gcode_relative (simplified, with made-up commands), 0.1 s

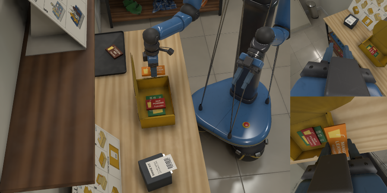R 523 -205 118, 1 0 -100, -74 -67 -1, 54. L 491 239 286, 81 2 -59, 1 -100 -2, 35. Base. Camera 1500 701 1580, -44 -44 -78, -64 77 -8

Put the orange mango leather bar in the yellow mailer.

T1 G91 G1 X20.2 Y16.7 Z-0.1 A-0.3 B0.3 C0.7 S50.6
